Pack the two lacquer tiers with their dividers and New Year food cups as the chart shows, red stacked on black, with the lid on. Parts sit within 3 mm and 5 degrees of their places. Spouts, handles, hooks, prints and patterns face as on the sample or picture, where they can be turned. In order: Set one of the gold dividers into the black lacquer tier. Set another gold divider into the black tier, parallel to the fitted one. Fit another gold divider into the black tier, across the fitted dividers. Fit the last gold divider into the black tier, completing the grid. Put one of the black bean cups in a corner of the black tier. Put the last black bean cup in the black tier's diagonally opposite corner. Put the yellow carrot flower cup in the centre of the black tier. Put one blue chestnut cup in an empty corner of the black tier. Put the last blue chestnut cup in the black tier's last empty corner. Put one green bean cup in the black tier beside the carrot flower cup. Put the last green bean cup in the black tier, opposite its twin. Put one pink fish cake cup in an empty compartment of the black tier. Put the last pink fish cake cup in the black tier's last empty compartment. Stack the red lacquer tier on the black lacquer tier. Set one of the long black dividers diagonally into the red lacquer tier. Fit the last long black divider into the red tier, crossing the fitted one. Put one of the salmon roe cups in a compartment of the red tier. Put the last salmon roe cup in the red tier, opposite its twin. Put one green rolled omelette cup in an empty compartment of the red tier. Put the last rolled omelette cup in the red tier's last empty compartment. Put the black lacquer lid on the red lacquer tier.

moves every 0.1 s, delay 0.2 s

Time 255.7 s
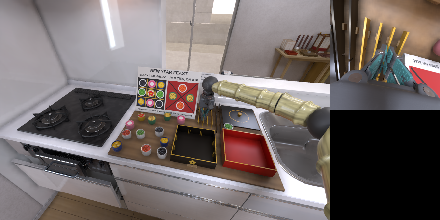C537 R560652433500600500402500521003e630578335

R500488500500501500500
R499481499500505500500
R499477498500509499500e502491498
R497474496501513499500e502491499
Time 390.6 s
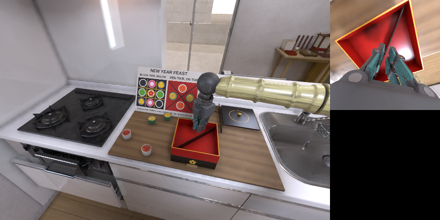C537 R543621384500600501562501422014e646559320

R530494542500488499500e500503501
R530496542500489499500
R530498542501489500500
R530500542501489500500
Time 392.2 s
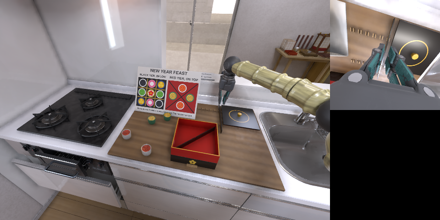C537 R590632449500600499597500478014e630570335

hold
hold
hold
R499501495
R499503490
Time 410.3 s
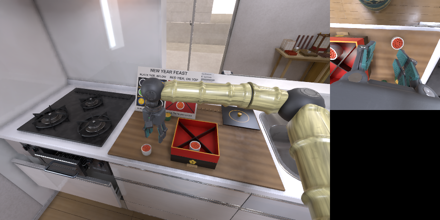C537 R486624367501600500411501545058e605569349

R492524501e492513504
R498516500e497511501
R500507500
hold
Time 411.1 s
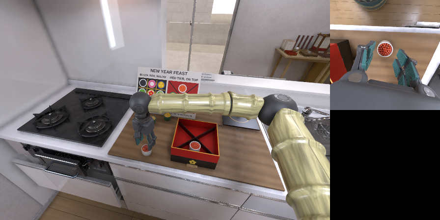C537 R475638368500600500411500545058e595577352

R500505500
R500512500
R500517500
R500518500
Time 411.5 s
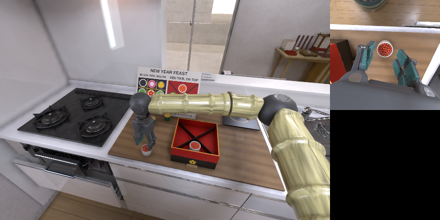C537 R475640368500600500411500545058e595578352

R500516500
R500513500
R500507500
hold
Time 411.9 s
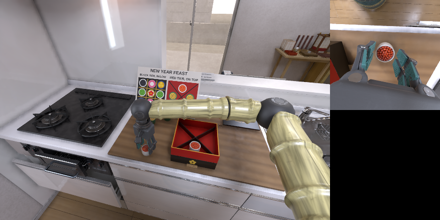C537 R476646368500600500411500545058e595581352

hold
R500500499500500499489
hold
hold
hold
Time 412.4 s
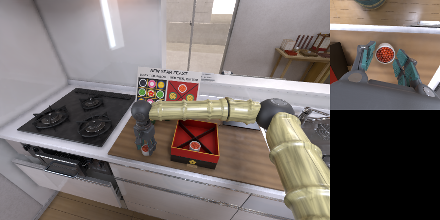C537 R476648368501600500411501545048e595582353

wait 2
R500494500
R500486500
R501475500e500489500
R502465501
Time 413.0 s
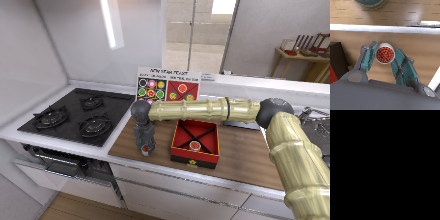C537 R476646368501600500411501545048e595580352

R507455503
R514451505e512475495
R524452508e521477491
R532459511e528481488
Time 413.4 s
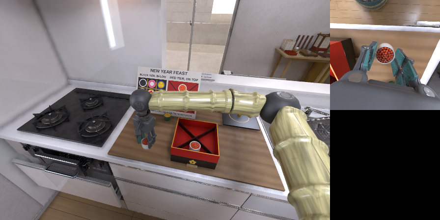C537 R477632369501600501411501545048e597573352

R540467514e533486485
R545476515e535491483
R550487517
R552493518
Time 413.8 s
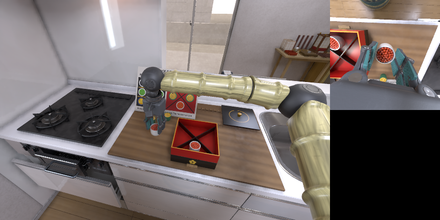C537 R491614373500600501411500545048e608564347

R552498517
R551501517e535505478
R551504518e533508478
R550507517e531509478
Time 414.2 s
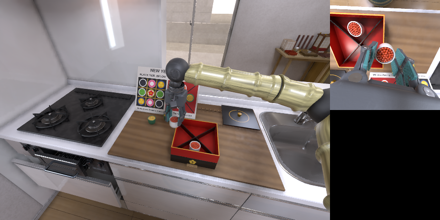C537 R516610382500600500411500545048e629564335

R544512515
R535516512
R520515507
R508513502
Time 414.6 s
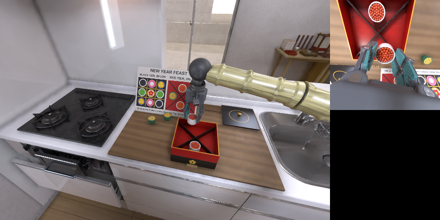C537 R536614389500600500411500545048e640568327

R501507500
R499502500
hold
hold
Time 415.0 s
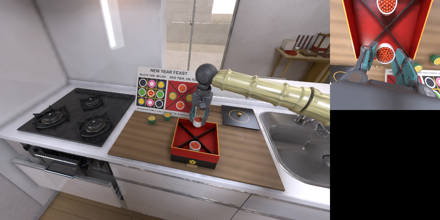C537 R540619390501600500411501545048e642570326

R500504500
R500508500
R499513500
R499517500
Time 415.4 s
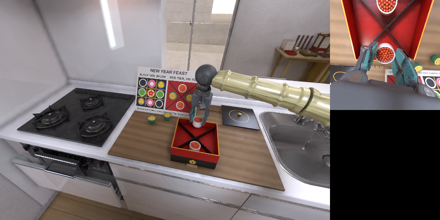C537 R540621391501600500411501545048e642570326

R500519500e502512499
R500519500
R500516500
R499513500
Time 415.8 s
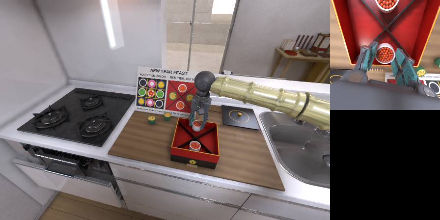C537 R540628391501600500411501545048e642574326

R499509500
R500506500500500500505
hold
hold
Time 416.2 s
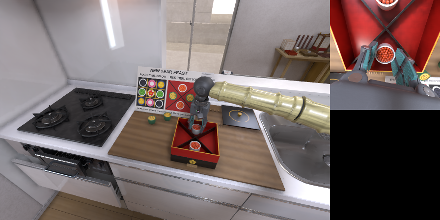C537 R540633391501600500411501545048e642576326

R499500499
hold
hold
hold
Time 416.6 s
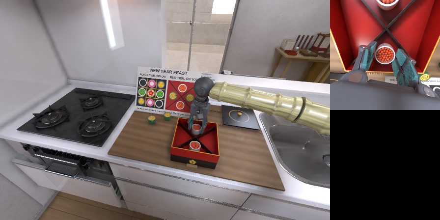C537 R540633391501600500411501545053e642576326

R500495500
R500489500
R498481501500501500500
R494476505500502500505e494490505
R484478515500503500500e483491514
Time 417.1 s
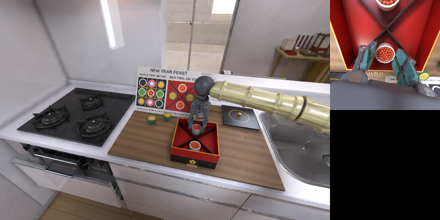C537 R540631391501600500411501545053e642575326

R473484524500504500500e473493522
R465489531500505500500e463494528
R462493534500506500500e460496528
R462498534501505500500e458498527
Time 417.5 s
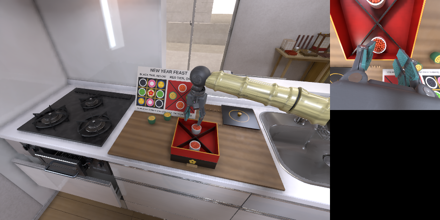C537 R532622398500600500414500550058e631571334

R463499535501505500500e456499526
R463503534501505500500
R463508534501505500500
R465515532501506500500
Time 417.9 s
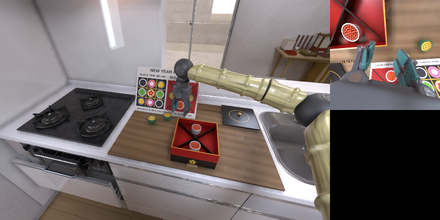C537 R518620412501600499417501556058e616570343

R469523529501506500500
R478528521501505500500
R486530513501504500500
R494524506502503500500e493515503
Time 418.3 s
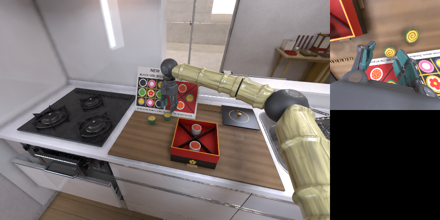C537 R503626425501600499422501563058e598572352

R498515502
R500507500
R500502499500500500500
hold
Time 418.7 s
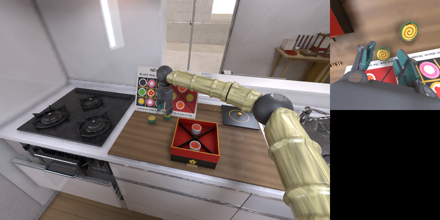C537 R498636429501600500425500567058e592578353

R500500500
R501501500
R501505500
R501510501
R500516501
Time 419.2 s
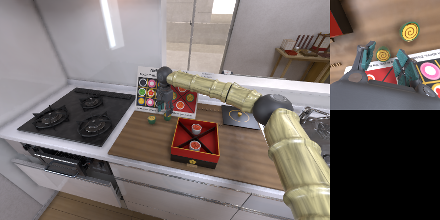C537 R499637429501600500425500567058e593578353

R500518500
R500517500
R500513500
R500507500
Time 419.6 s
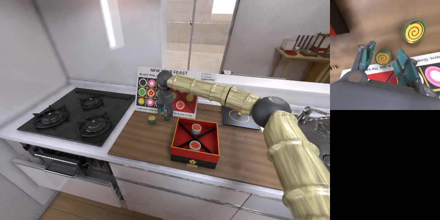C537 R499643429501600500425500567058e592581353

R500502500
hold
R500499499500500500490
hold
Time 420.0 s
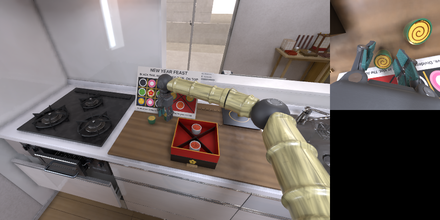C537 R499647429501600500425500567058e592582353

R499500500
hold
hold
R500500500
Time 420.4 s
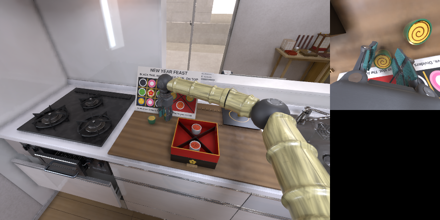C537 R499647429501600500425500567049e592582353

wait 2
R500494500
R500488500500501500500
R500484500500505500500
R500483499500510500500
R500482499500514500500
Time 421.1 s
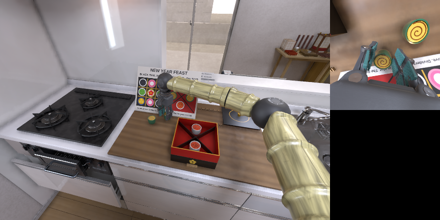C537 R499643429501600500426500568049e592580353

R501480499500517500500e502493500
R501480498500518500500e503494499
R501481497500519500500
R501482497500519500500
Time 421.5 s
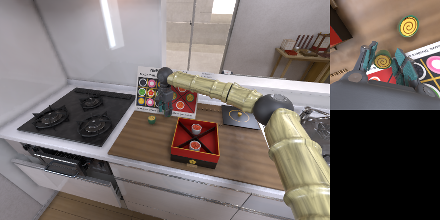C537 R499636429501600500441500580049e593577353

R501483496500519500500
R502484496500519500500
R502484496500518500500
R502485495500518500500
